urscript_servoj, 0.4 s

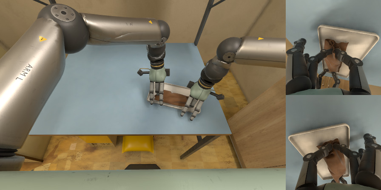R joints 104 52 -116 116 -67 3 -4, 463 -244 21, 0 10 -100, -92 40 4, 0, tips 0 -11 142, 23 84 143, 0 6 143, -23 80 144. L joints 100 -6 -116 65 -65 37 -31, 518 -91 41, -26 -14 -95, 93 -28 -22, 0, tips 0 11 143, 23 -78 145, 0 -6 144, -23 -78 145. Torso joints 681. Base. Camera 127 -3 576, 57 0 -82, -1 -100 0
servoj([1.8081, 0.9062, -2.0328, 2.0247, -1.1773, 0.0560, -0.0693]) # right
rq_move(255) # right
set_thumb([0.000, -0.011, 0.142]) # right
set_index([0.023, 0.084, 0.143]) # right
set_middle([0.000, 0.006, 0.143]) # right
set_ring([-0.023, 0.080, 0.144]) # right
servoj([1.7448, -0.1039, -2.0232, 1.1397, -1.1369, 0.6435, -0.5407]) # left
rq_move(255) # left
set_thumb([0.000, 0.011, 0.143]) # left
set_index([0.023, -0.078, 0.145]) # left
set_middle([0.000, -0.006, 0.144]) # left
set_ring([-0.023, -0.078, 0.145]) # left
set_torso([0.681])
set_base([0.000, 0.000, 0.0000])

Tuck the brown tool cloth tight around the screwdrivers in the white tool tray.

servoj([1.8193, 0.9091, -2.0252, 2.0323, -1.1907, 0.0680, -0.0630]) # right
set_thumb([0.000, 0.008, 0.132]) # right
set_index([0.023, 0.078, 0.145]) # right
set_middle([0.000, -0.023, 0.124]) # right
set_ring([-0.023, 0.079, 0.145]) # right
servoj([1.7454, -0.1028, -2.0221, 1.1421, -1.1370, 0.6423, -0.5398]) # left
set_thumb([0.000, -0.012, 0.130]) # left
set_middle([0.000, 0.026, 0.123]) # left
set_base([0.000, 0.000, -0.0001])
